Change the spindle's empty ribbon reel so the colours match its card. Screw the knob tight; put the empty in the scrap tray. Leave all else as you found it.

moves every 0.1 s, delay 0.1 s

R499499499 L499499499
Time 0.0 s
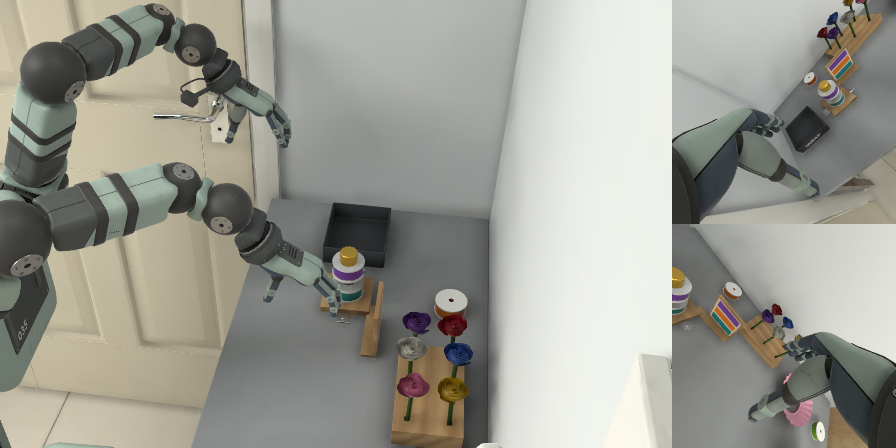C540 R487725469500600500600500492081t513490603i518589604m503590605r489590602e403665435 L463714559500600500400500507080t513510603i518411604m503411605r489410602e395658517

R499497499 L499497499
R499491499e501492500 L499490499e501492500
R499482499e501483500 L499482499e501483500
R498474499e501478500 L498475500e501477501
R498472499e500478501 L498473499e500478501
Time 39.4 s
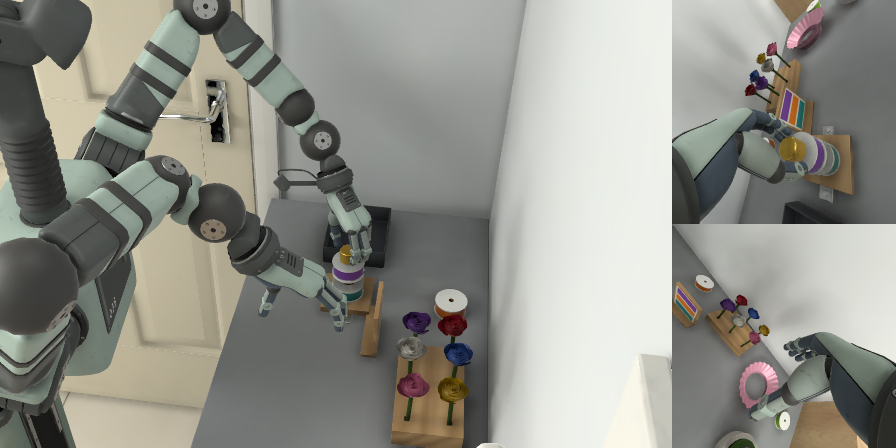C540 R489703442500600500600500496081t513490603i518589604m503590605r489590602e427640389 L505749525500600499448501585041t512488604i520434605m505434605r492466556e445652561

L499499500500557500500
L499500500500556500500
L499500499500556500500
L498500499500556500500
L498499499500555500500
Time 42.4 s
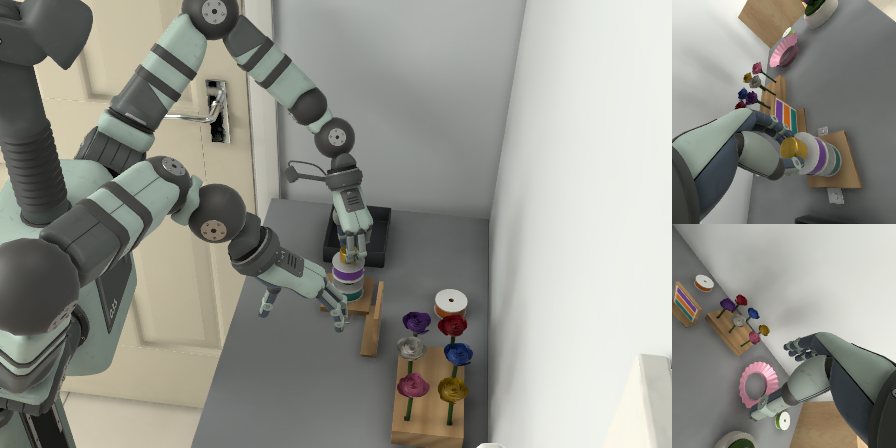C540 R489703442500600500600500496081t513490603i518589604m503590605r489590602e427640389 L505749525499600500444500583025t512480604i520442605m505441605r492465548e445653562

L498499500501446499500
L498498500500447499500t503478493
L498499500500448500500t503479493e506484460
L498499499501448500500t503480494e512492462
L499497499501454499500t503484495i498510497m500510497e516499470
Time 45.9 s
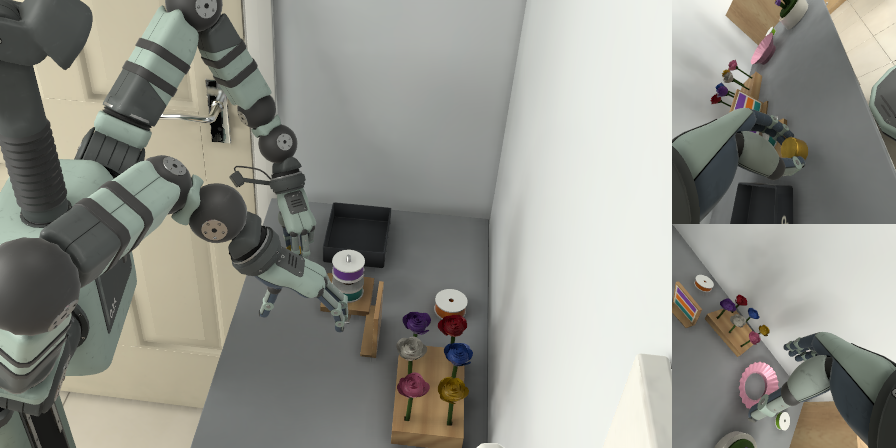C540 R489703442500600500600500496081t513490603i518589604m503590605r489590602e427640389 L480767539499600500457500590025t513481604i520443605m505442605r492464547e443657569

L498522499
L498514498
L500506499
hold
hold
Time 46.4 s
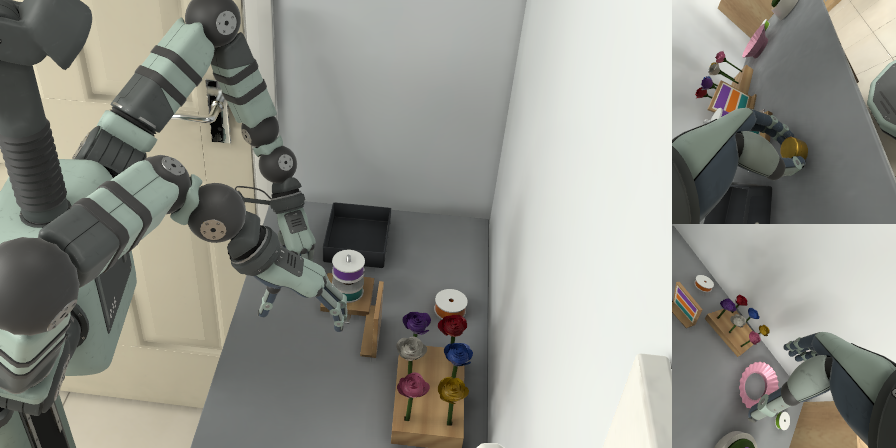C540 R489703442500600500600500496081t513490603i518589604m503590605r489590602e427640389 L480774539499600500457500590025t513481604i520443605m505443605r492464547e447663571

hold
Lt500491498i500504499m500504499
Lt499500500i500501500m500501500
Lt500501500i500499500m500499500
hold
Lt501500500i500498500m500499500
Lt500501500m500499500
Lt500505500i500494500m500494500
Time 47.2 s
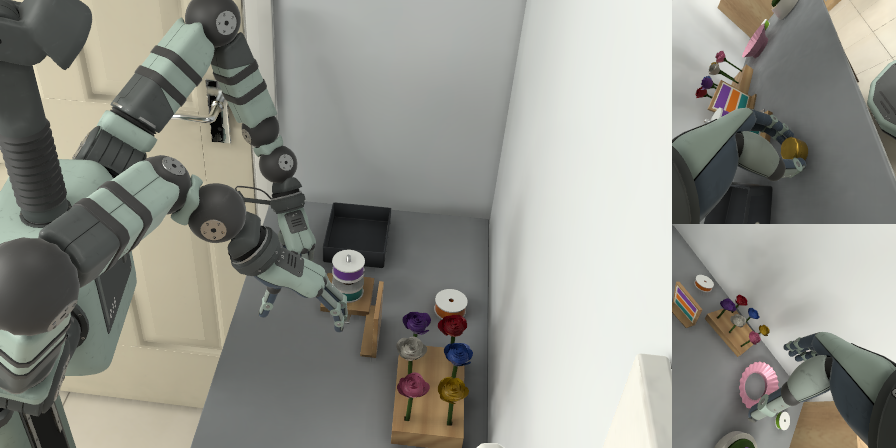C540 R489703442500600500600500496081t513490603i518589604m503590605r489590602e427640389 L480774539499600500457500590029t513483605i520441605m505441605r492464547e447662571

Lt500507500i500493500m500491500r500501504
Lt500505500m500493500r500502505
Lt500502500m500497500r500502506
Lr500501504
Lr500500503
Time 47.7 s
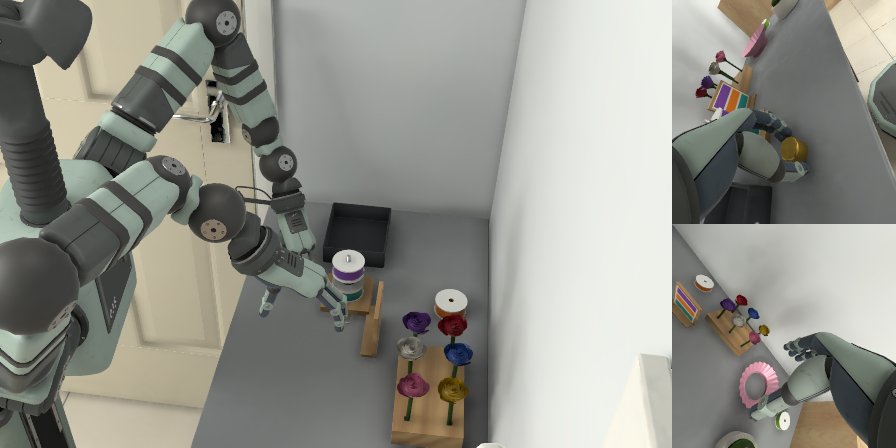C540 R489703442500600500600500496081t513490603i518589604m503590605r489590602e427640389 L480774539499600500457500590042t513489605i520434605m506433605r492466553e447663571

L499494499t500501500i500498500m500499500
L499483499
L499469499t500503500i500497500m500497500r500500501
L499457499t500506500i500494500m500494500
L501450498t500509500i500491500m500491500
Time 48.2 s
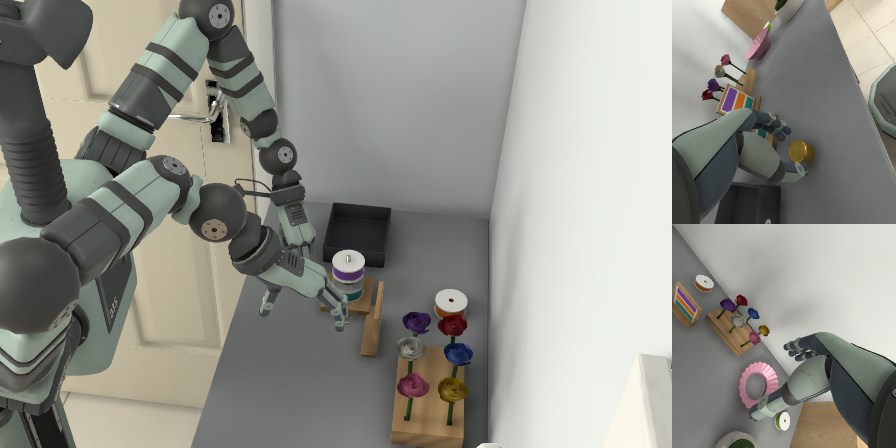C540 R489703442500600500600500496081t513490603i518589604m503590605r489590602e427640389 L480767539499600500456500590045t513489605i520432605m506432605r492466555e443657569

L505448496t500511500i500489500m500489500e474468477
L514455491t500510500i500490500m500490500e487476474
L527468484e503488478
L538483478e518500485
L545493474
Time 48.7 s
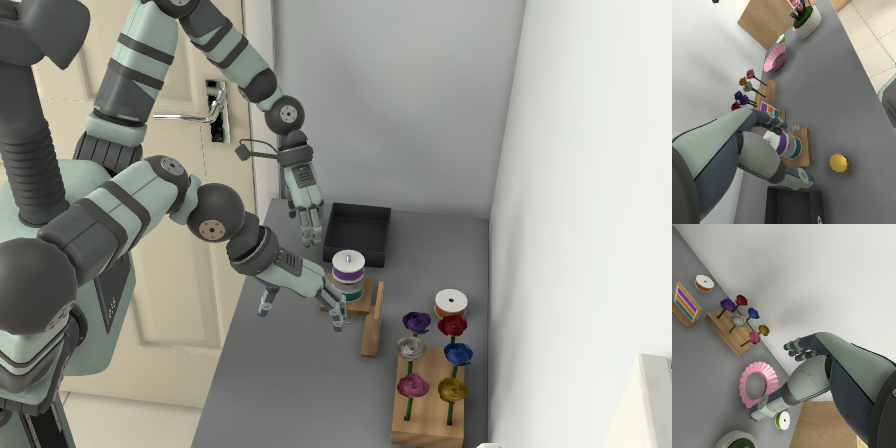C540 R489703442500600500600500496081t513490603i518589604m503590605r489590602e427640389 L488744535499600500457499590073t512503605i520418605m506418606r492466556e437644557

L540498476
L529499482
L516499489
L507499494
hold
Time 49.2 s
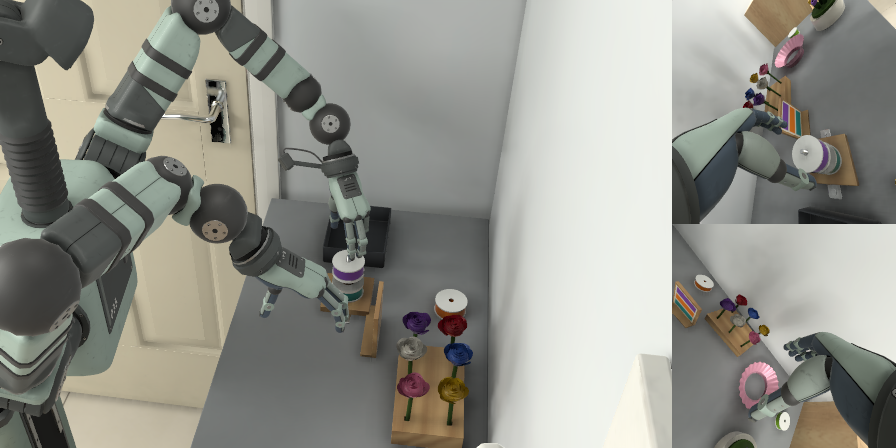C540 R489703442500600500600500496081t513490603i518589604m503590605r489590602e427640389 L504743526499600501457499590073t512504605i520417605m506418605r492466556e446648553

L500500500500500499500
hold
hold
hold
L499509500
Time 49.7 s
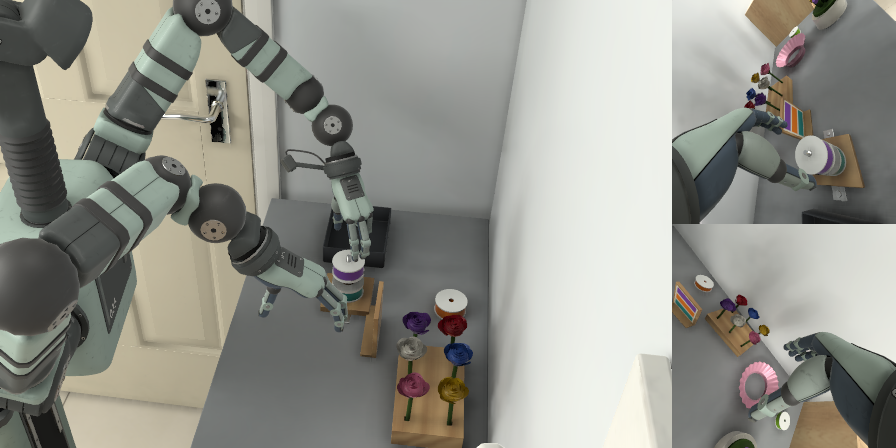C540 R489703442500600500600500496081t513490603i518589604m503590605r489590602e427640389 L505743526499600500457499590073t512504605i520417605m506418605r492466556e446648553

L499518500
L500524500
L500524500i500501500m500501500
L499522500t500499500
L499517499t500493501i499503501m500504500r500500499
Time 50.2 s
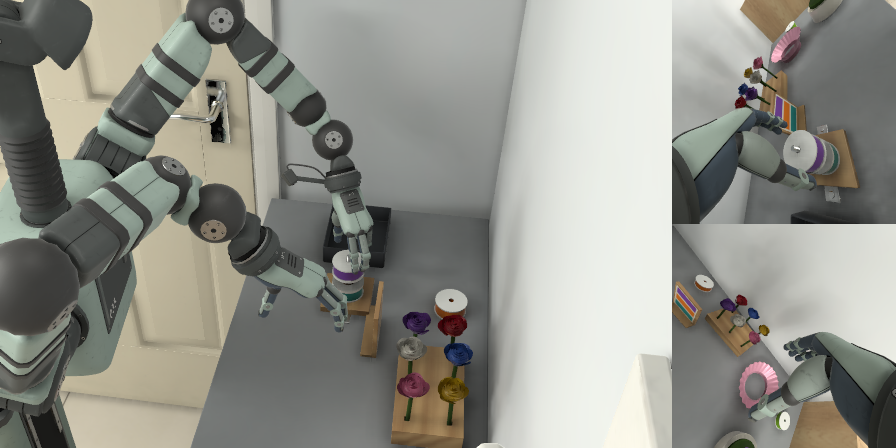C540 R489703442500600500600500496081t513490603i518589604m503590605r489590602e427640389 L505753526499600500457499590073t512504605i520418605m506418605r492466556e453654554

L499509499t500498500i500501500m500501500r499500500
Lt500496501i500502500m500502500r500500499
Lt500503499i500499499m500499500r500500501
Lt500501500i500499500m500501500r501500500
Lt500495501i500501501m500504500r500500499
Lt500500499i500503500m500503500r500499500
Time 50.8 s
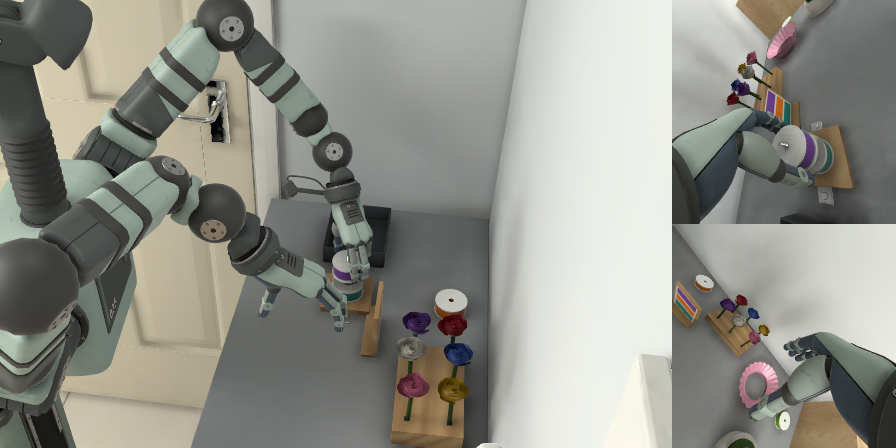C540 R489703442500600500600500496081t513490603i518589604m503590605r489590602e427640389 L505757526500600500457500590069t512501605i520419605m506420605r492466555e454655554

Lt500497499i500507500m500505500r499500500
Lt500496499i500509499m500505500r500500501
Lt500492500i500508500m500505500
Lt500496500i500503500m500505500
Lt500496500m500505500
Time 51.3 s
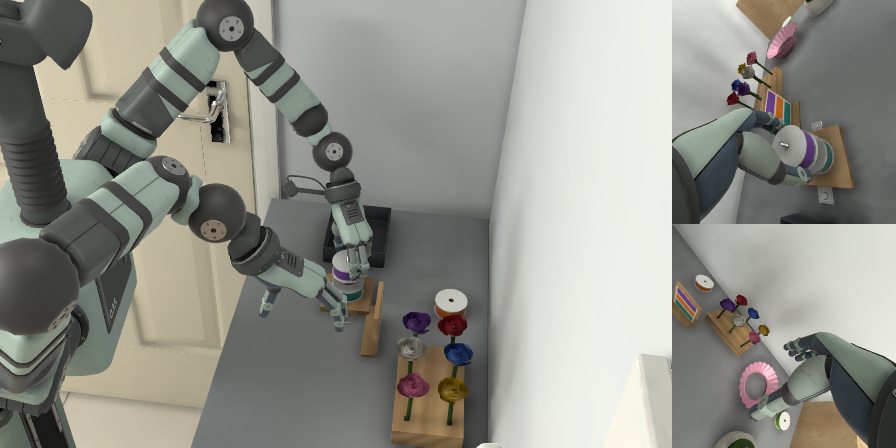C540 R489703442500600500600500496081t513490603i518589604m503590605r489590602e427640389 L505757526500600500457500590055t513495605i520428605m505427605r492466555e454655554

Lt500497500i500499500
Lt500496500i500502500r500500499
Lt500489500i499506500m500505499r500500498
Lt501483498i499509499m500508498
L499498500t501484498r500500497
L499489500t501483498i500509499m500510498
L499478499r500500498
L498467499r500500498
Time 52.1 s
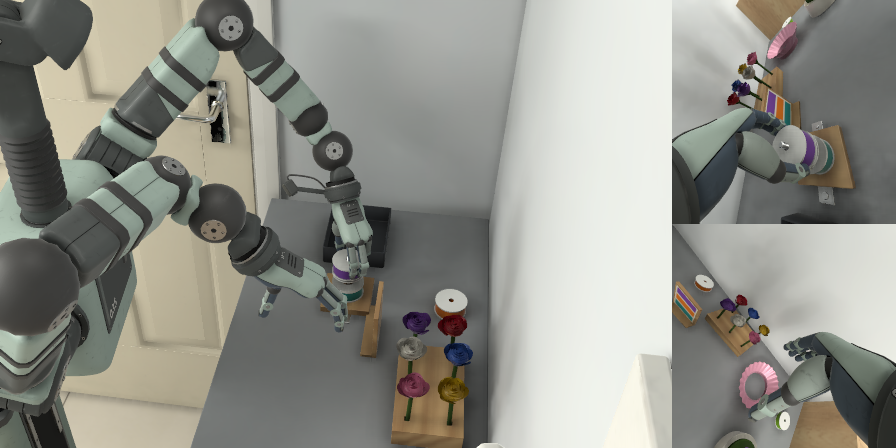C540 R489703442500600500600500496081t513490603i518589604m503590605r489590602e427640389 L505754526500600500457500590048t513490605i520430605m506430605r492466552e452653554

L497463497t500485498r500500498
L491472489t500487498i499507499r500500498
L485484479t500489499i499505500m500507499r500500498
L478494468t500491499i499502500m500506499r500500498
L473499460t500494499i499500500m500505499r500499498
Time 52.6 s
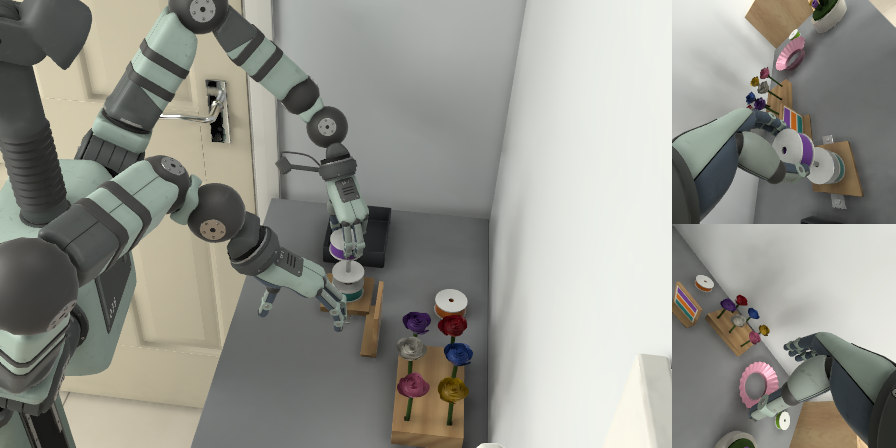C540 R489703442500600500600500496081t513490603i518589604m503590605r489590602e427640389 L502742521500600500457499590046t513491605i521433605m506430605r492466550e444646551

L471505459t500496500i499500500m500504500
L473513463m500503500r500499500
L480527474m500505499r500499501
L487540484t500492500i500502500m500506499
L495548493t500488499i500504500m500508499r500499500
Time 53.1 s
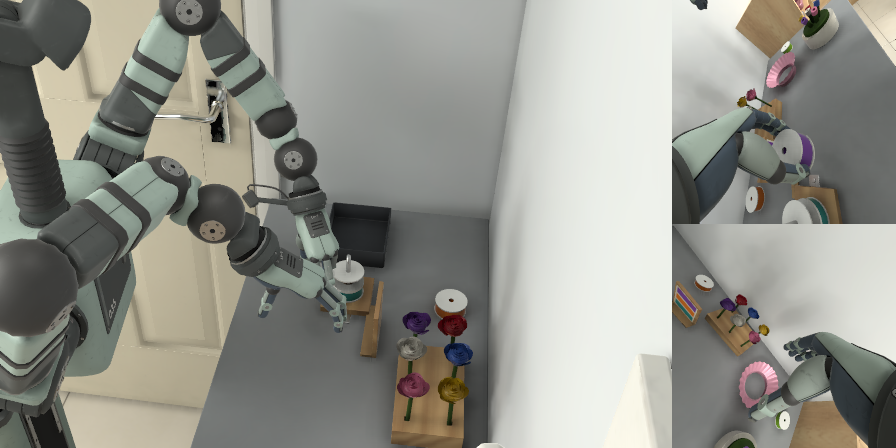C540 R489703441500600500600500496081t513490603i518589604m503590605r489590602e427640389 L490747503500600501457499590048t513491605i520432605m505429606r492465548e445643541

L498549498t500484498i500505500m500509498
L498541500r500500499
L498531500t500486498r500500499
L498521500t500491499i499503500m500507499
L499514500t500493500i499502500m500506500
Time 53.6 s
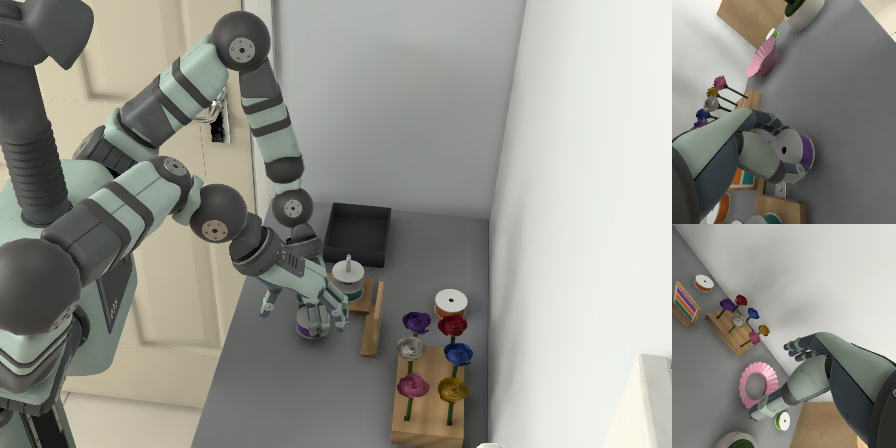C540 R489703442500600500600500496081t513490603i518589604m503590605r489590602e427640389 L489769501499600500457499590046t513490605i520432605m505430605r492464548e462658541

Lt500495500i499501500m500505500
L499502500t499496500r500501501
Lt500494500i500501500m500506499r500501502
Lt500489499i500503500m500508499
Lt500490499m500506499r500500501
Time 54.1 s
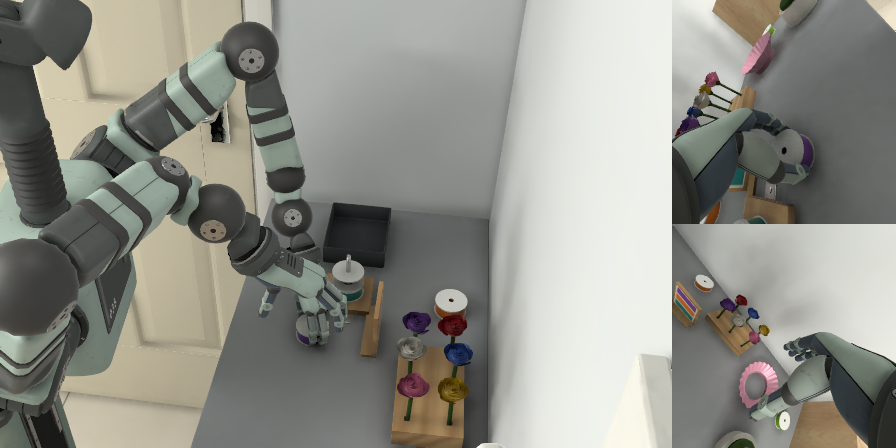C540 R489703442500600500600500496081t513490603i518589604m503590605r489590602e427640389 L489773501500600500457500590047t513492605i520432606m505430605r492465549e465661541

Lt500497500i500501500m500502500r500500499
Lt500501500i500499500m500499500
Lt500501500
Lt500501500i500498500m500499500
Lt500501500m500499500
Lt500504500i500496500m500497500
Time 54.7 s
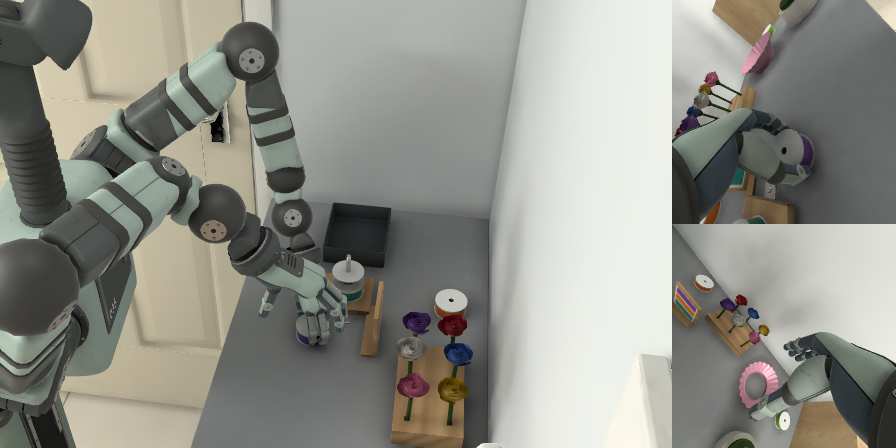C540 R489703442500600500600500496081t513490603i518589604m503590605r489590602e427640389 L489773501499600500457500590050t513493605i520431606m505429605r492465548e465661541

Lt500507500i500492500m500493500r500500502
Lt500507500i500491500m500493500r500501504
Lr500501505
Lr500501505
hold
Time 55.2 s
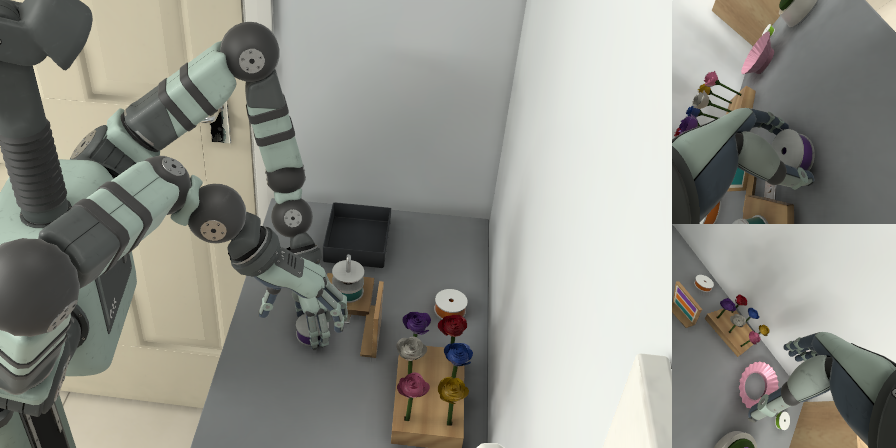C540 R489703442500600500600500496081t513490603i518589604m503590605r489590602e427640389 L489773501499600500457499590065t512500605i520422606m505421605r492466552e465661541

L500497500t500501500i500499500m500499500
L500488500r500500501
L499476500t500502500i500497500m500497500
L499462500t500503500i500497500m500497500
L499452500
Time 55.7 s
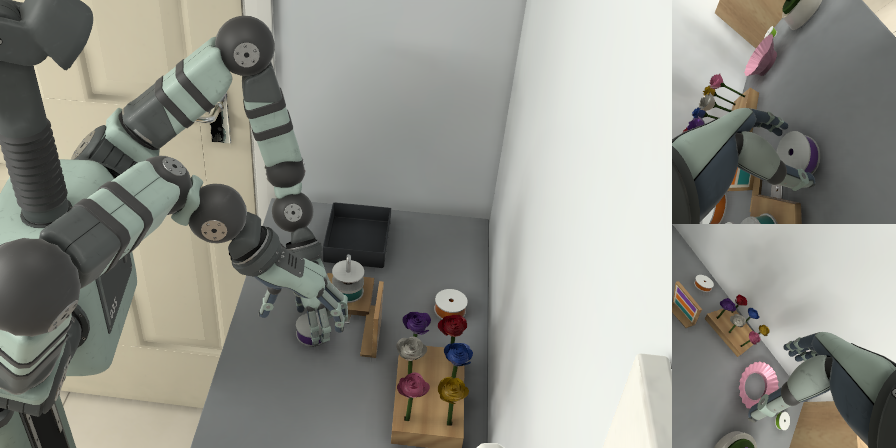C540 R489703442500600500600500496081t513490603i518589604m503590605r489590602e427640389 L489767501499600500457500590070t512502605i520419606m505419605r492466555e459654541

L502448503
L506451509
L515463522
L523478534
L528491542
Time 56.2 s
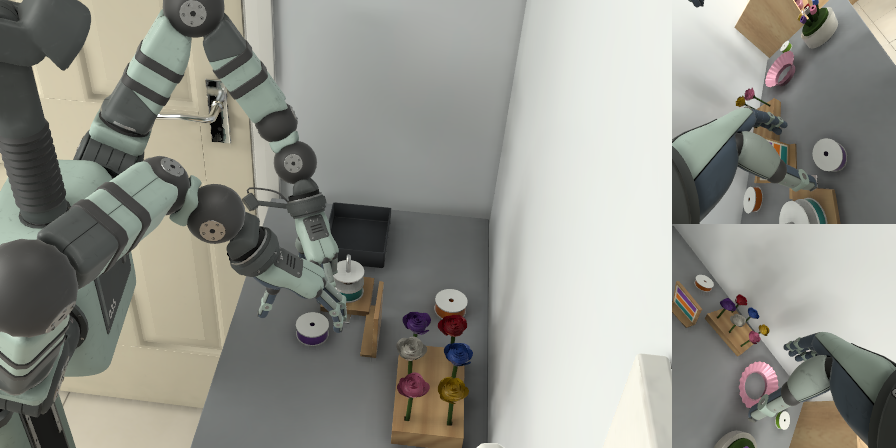C540 R489703441500600500600500496081t513490603i518589604m503590605r489590602e427640389 L493744507500600501457499590074t512504605i520418606m505418605r492466555e444643545

L529498544
L523500536
L515500524
L507499512
L502499504
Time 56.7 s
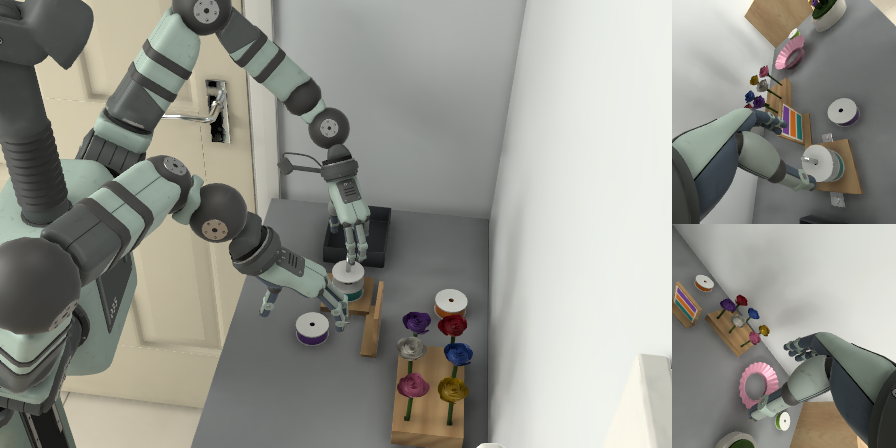C540 R489703442500600500600500496081t513490603i518589604m503590605r489590602e427640389 L504743525499600500457499590074t512504605i520418606m505418605r492466555e446648553

hold
hold
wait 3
L499499499
L500499499
hold
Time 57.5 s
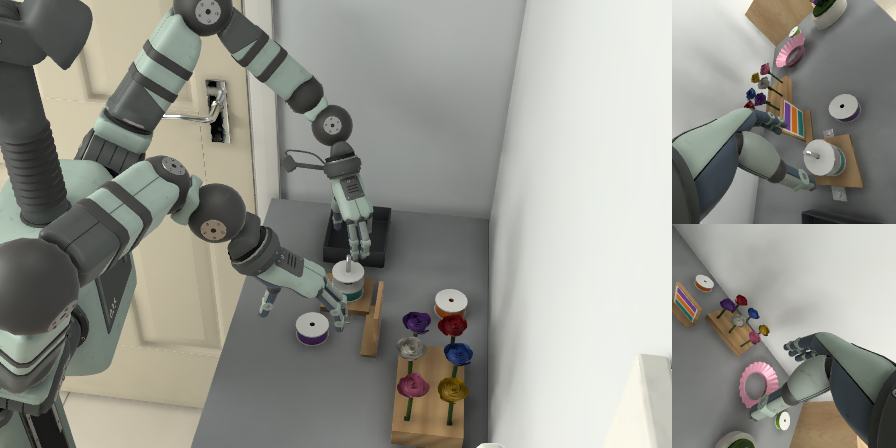C540 R489703442500600500600500496081t513490603i518589604m503590605r489590602e427640389 L505743525500600500457499590074t512504605i520418606m505418605r492466555e446648553

hold
hold
L498509499
L498520499
L499528500
L500530500t500499500m500501500
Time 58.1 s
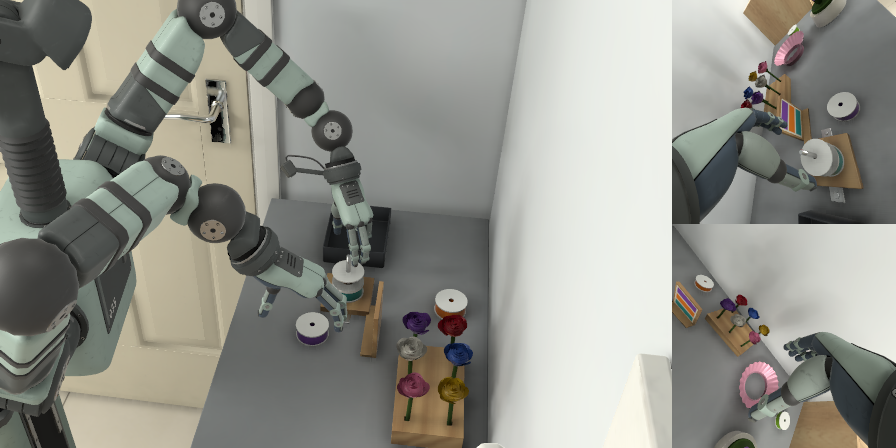C540 R489703442500600500600500496081t513490603i518589604m503590605r489590602e427640389 L505748525499600500457499590074t512504605i520418606m505418605r492466555e451651553

L499529500t500498500
L499526500t500494501i499502500m500503500r500500499
L499521500t500499500i500502500m500501500r500500501
L499517499t500497500i500501500m500502500r499500500
L498510499t500502500m500499500r500500501
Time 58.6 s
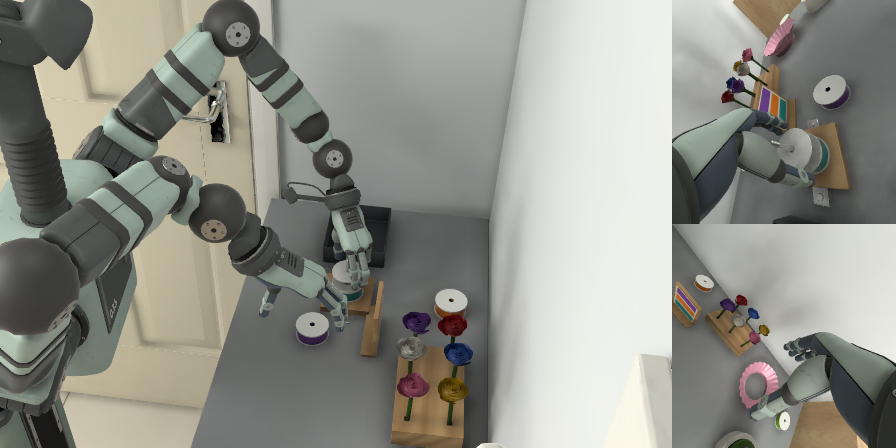C540 R489703442500600500600500496081t513490603i518589604m503590605r489590602e427640389 L505762526499600500457500590068t512501605i520419606m505420605r492466555e458659554

Lt500499500m500501500
Lt500502500m500499500
Lm500501500
Lt500498500i500504500m500505500
Lt500493500i500507500m500508500
Lt500490500i500510500m500511500
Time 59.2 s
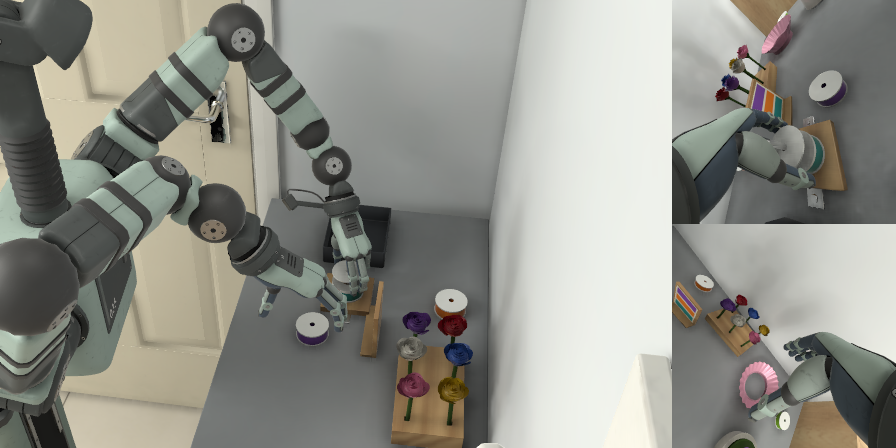C540 R489703442500600500600500496081t513490603i518589604m503590605r489590602e427640389 L505764525500600500457500590066t512501605i520421606m505422605r492466556e458660554

Lt500491500i500510500m500510500
Lt500492500i500509500m500505500
Lt500498500i500503500m500504500
Lt500499500i500503500
Li500501499
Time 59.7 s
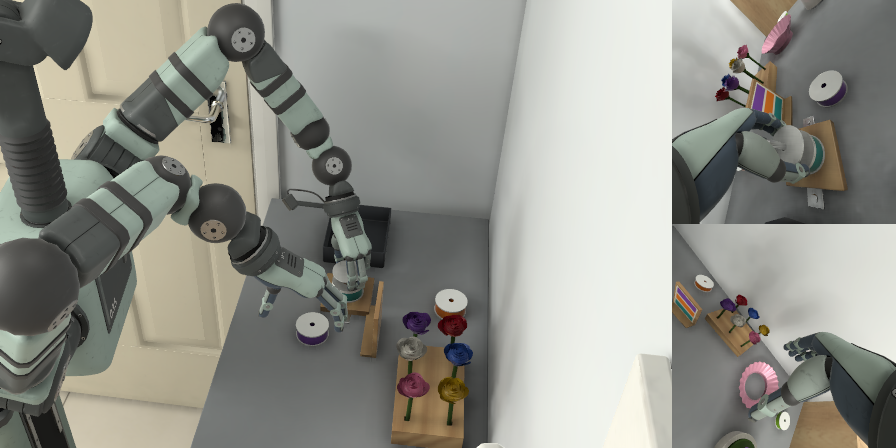C540 R489703442500600500600500496081t513490603i518589604m503590605r489590602e427640389 L505764525500600500457500590045t512490605i520432606m505433606r492466556e458660554

Lt500495499i500504499m500503499r500500498
Lt501490499i499505500m500505499
Li499504500r500500497
L499497500t501490499i499508500m500506499
L499487500t500492499r500500498
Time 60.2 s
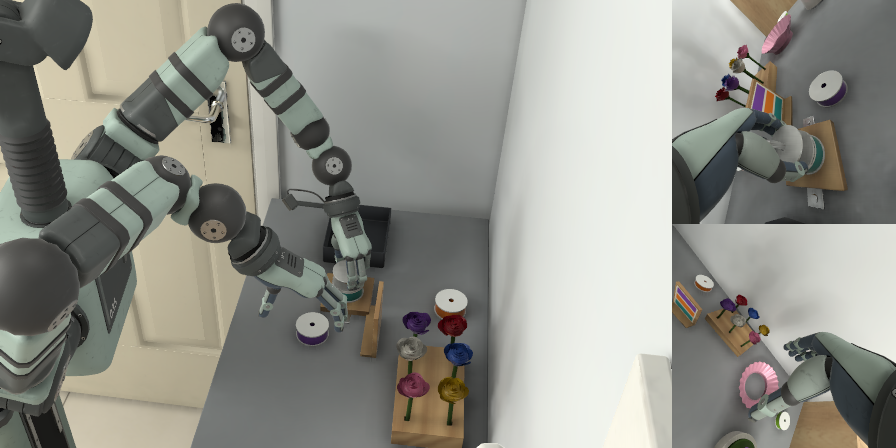C540 R489703442500600500600500496081t513490603i518589604m503590605r489590602e427640389 L505764525500600500457500590038t513487605i520434605m505438605r492466553e458660554

L500475499t500495500i500506500m500503500r500500498
L500460499t499497499m500501500r500500498
L500452500500499499500t499498500i500504500
L500458504500497500500t500498500m500499500r500499499
L500472510500494500500t500498500i500503499r500499500
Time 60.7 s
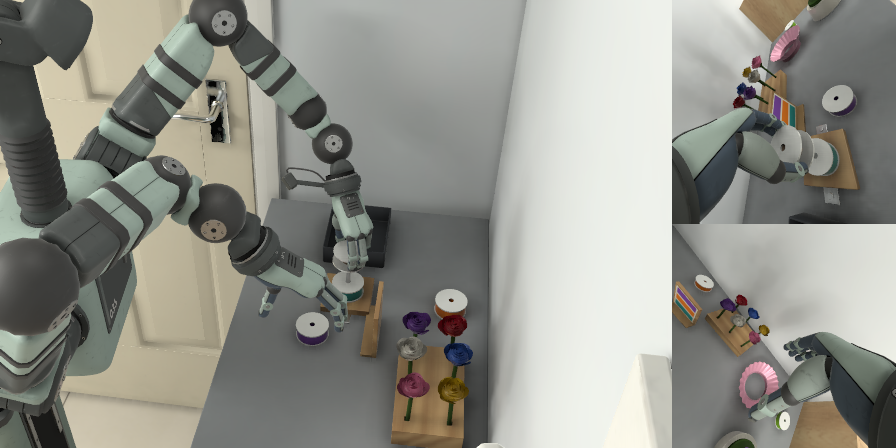C540 R489703442500600500600500496081t513490603i518589604m503590605r489590602e427640389 L505747526501600500456500590039t512489604i520435606m505439605r492466551e448649553

L501486518500490500500t501498500i499502499r500499501
L502495526499485500500t501498500r500500502
L503499531500482500500t501499500
L503500533500481500500r500501502
L503499533500480500500t500499500
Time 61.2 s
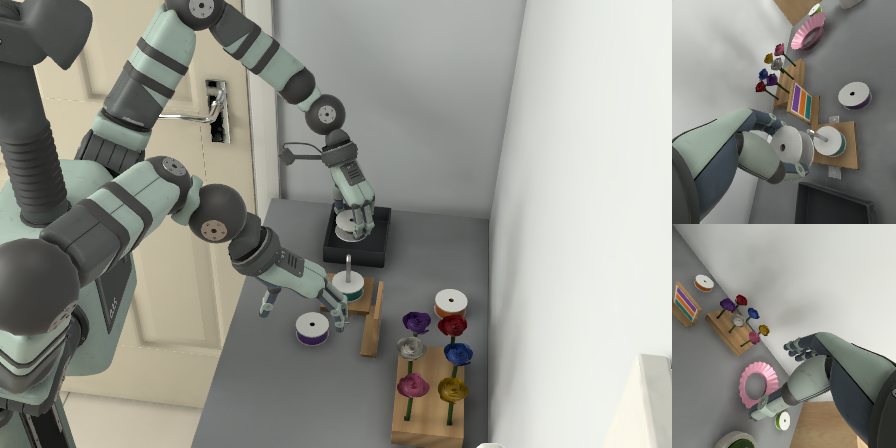C540 R489703442500600500600500496081t513490603i518589604m503590605r489590602e427640389 L507742537500600500436500577040t513490604i520436605m505438605r492466552e441647557

L503500534500480500500
L503499533501480500500r500500501
L503500533501480500500t500498500
L503503531501481500500t500497500m500501500
L503509529501483500500i500502500
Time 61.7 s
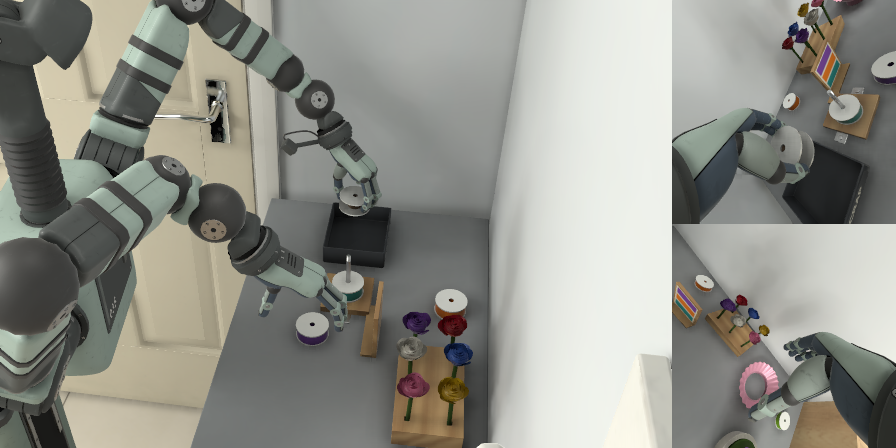C540 R489703442500600500600500496081t513490603i518589604m503590605r489590602e427640389 L508742553500600500415500552040t513490604i520436605m505438605r492466554e438647561

L502522523500486500500r500500499e507514513
L500534515500491499500t500498500
L499535507500495499500
L499527502
L499514499t500499500i500501500r500500501
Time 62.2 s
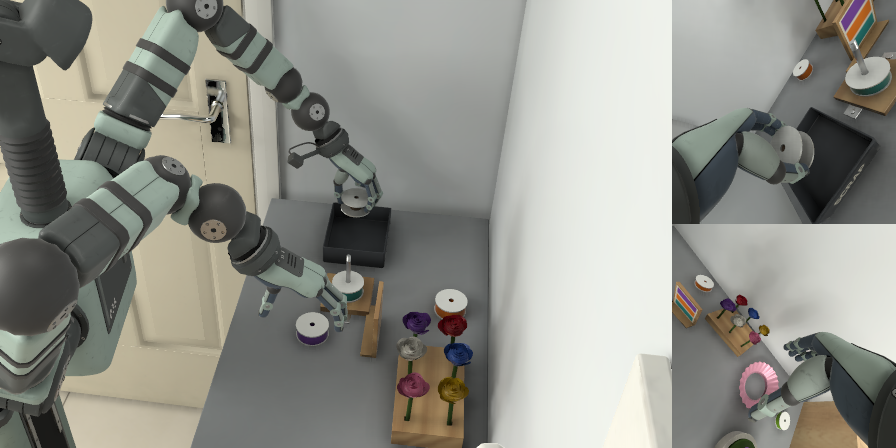C540 R489703442500600500600500496081t513490603i518589604m503590605r489590602e427640389 L509756564500600499405500532040t512490604i520436605m505439605r492466553e443656567

hold
hold
hold
L499511499m500499500
L499523499
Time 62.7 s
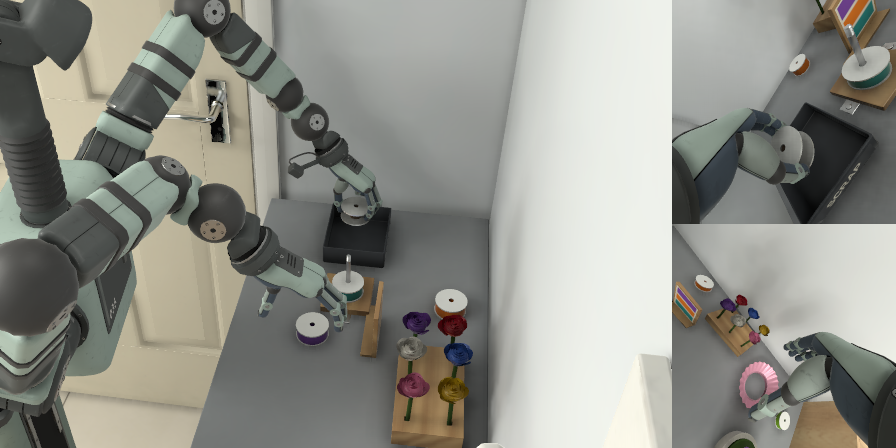C540 R489703442500600500600500496081t513490603i518589604m503590605r489590602e427640389 L509758564501600500405501533040t512490604i520436605m505439605r492466554e444657568

L499530499
L500528499501500500500
L499522500t500497500i500502500m500501500
L499515499
L499506499r500500499
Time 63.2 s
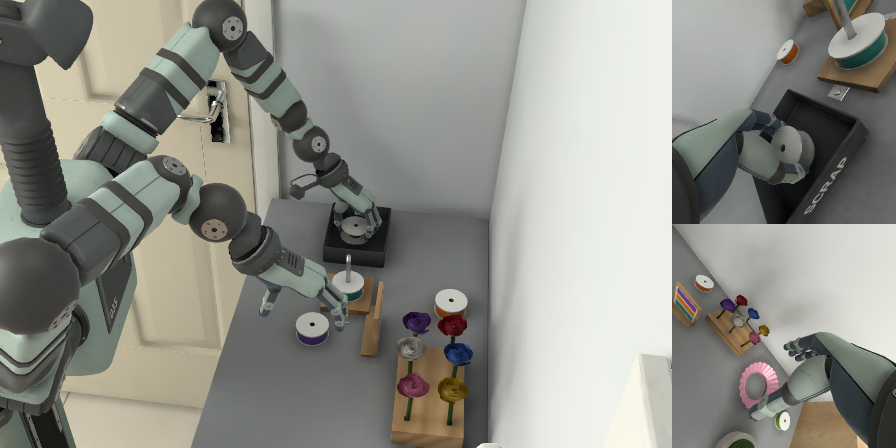C540 R489703442500600500600500496081t513490603i518589604m503590605r489590602e427640389 L510772564500600500405500532040t512490604i520435605m505438605r492466554e450666571

hold
L499499499t500498500
hold
Lt500499500i500501500
hold
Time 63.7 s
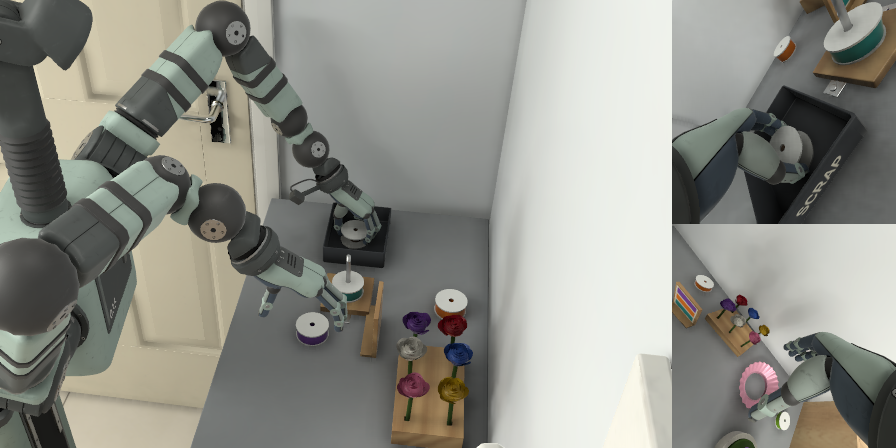C540 R489703442500600500600500496081t513490603i518589604m503590605r489590602e427640389 L510774564500600500405500532040t512490604i520436605m505439605r492466553e451667571

Lt500501500i500499500
Lm500499500
Lt500501500i500499500m500498500
Lt500501500i500499500
Lt500504500i500497500m500496500
Lt500506500i500493500m500491500r500500501
Lt500509500i500490500m500487500r500500502
Lt501506500m500489500
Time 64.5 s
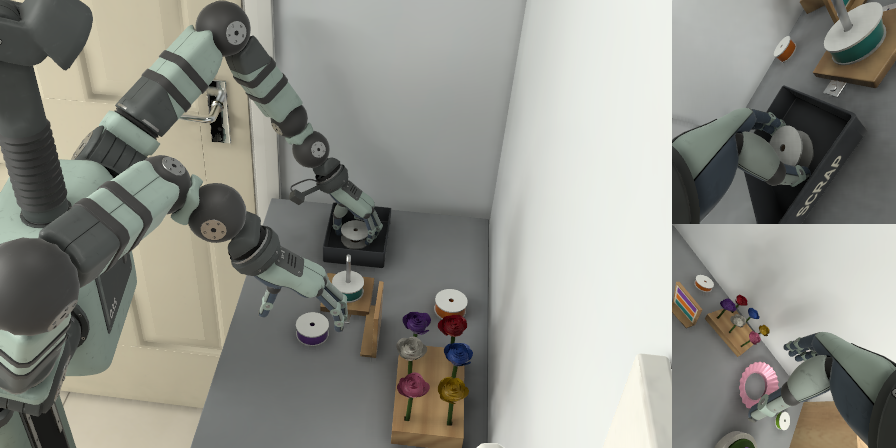C540 R489703442500600500600500496081t513490603i518589604m503590605r489590602e427640389 L510774564500600500405500532055t512496605i520428605m505430605r492466554e451667571

Lt501503500i500495500
Lt501500500
L499497499t500501500i500498500m500498500
L499488499t500501500
L499477499i500498500m500498500
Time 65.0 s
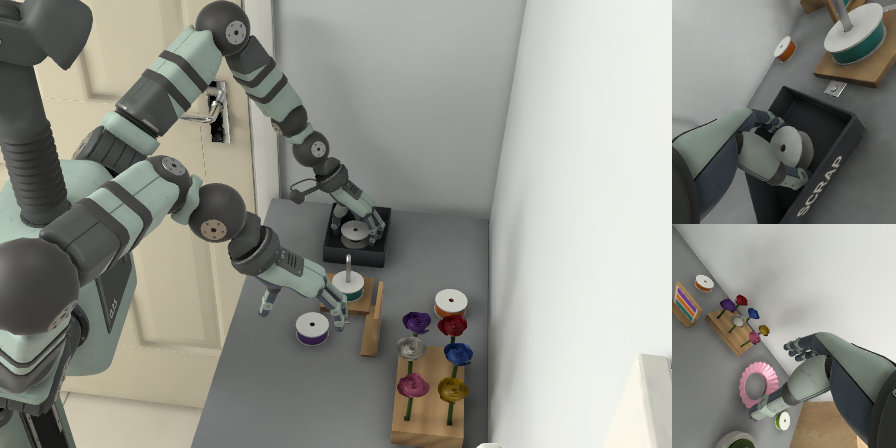C540 R489703442500600500600500496081t513490603i518589604m503590605r489590602e427640389 L510772564500600500405500532065t513500604i520422605m505422605r492466555e450665570

L500466498500501500500t500504500i500495500m500495500
L502461495500502500500
L509468488500506500500
L518481478500510500500
L527492469500514500500
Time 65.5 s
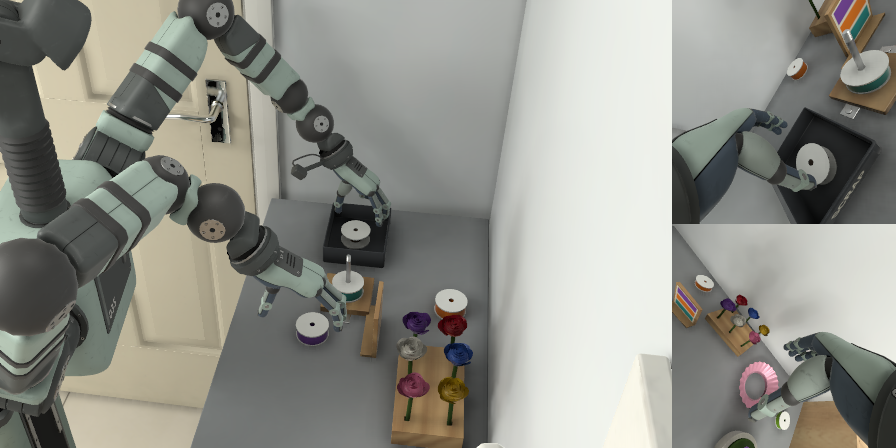C540 R489703442500600500600500496081t513490603i518589604m503590605r489590602e427640389 L512757561500600500408500538073t513504604i520418605m505418605r492466555e445657566

L533497463500517500500
L535499459500520500500
L534499459499520500500
L533499459499519500500
L534499459500519499500
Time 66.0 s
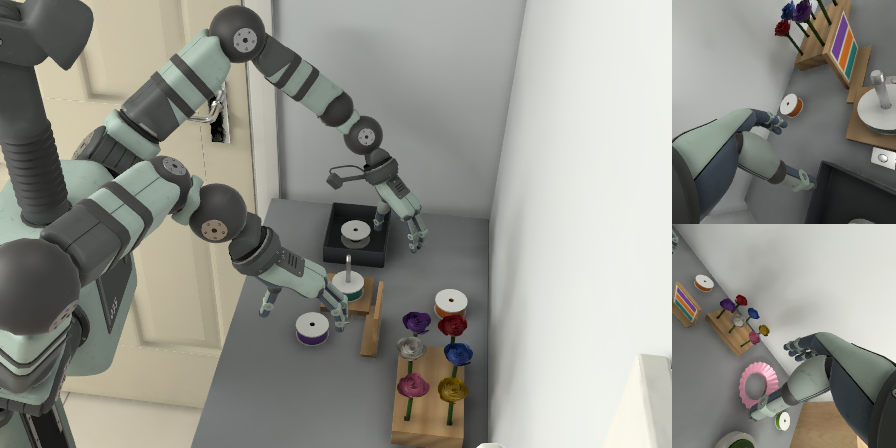C540 R489703442500600500600500496081t513490603i518589604m503590605r489590602e427640389 L532756539499600500427500568074t513504604i520417605m505418605r492466555e461665556

L534499459500519499500
L534499460499519500500
L531500464499517500500
L526502470500514499500
L516507480500509499500
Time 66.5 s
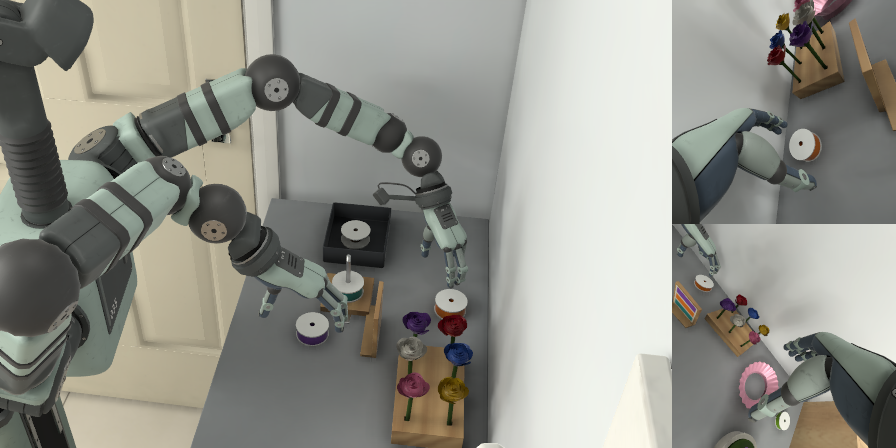C540 R489703442500600500600500496081t513490603i518589604m503590605r489590602e427640389 L548757522499600500450500587074t513504604i520417605m505418605r492466555e472679548

L507511490500505499500
L502508497
L500503500
hold
L499500500
